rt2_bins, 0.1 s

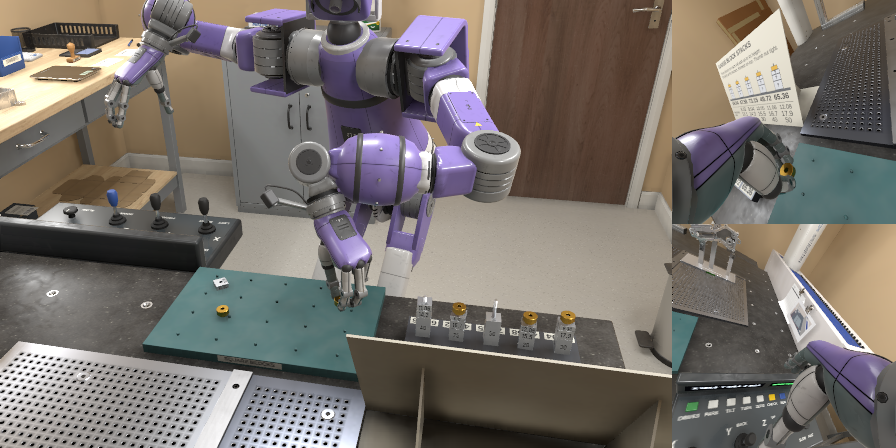R 351 -333 273, 0 0 -100, 95 -30 0, 96, tips 15 -12 123, 21 106 124, 4 106 125, -13 107 122. L 510 231 101, 1 0 -100, -41 -91 0, 14, tips 15 -32 124, 25 -61 125, 6 -60 125, -10 -43 56. Camera 1225 640 695, -76 -44 -48, -50 87 -1

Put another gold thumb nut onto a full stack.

0 128 128 128 128 128 128 0 128 128 128 128 128 128 128 128 128 128 128 128 119 143 134 128 128 154 254 128 128 128 128 128 128 128 128 128 128 128 128
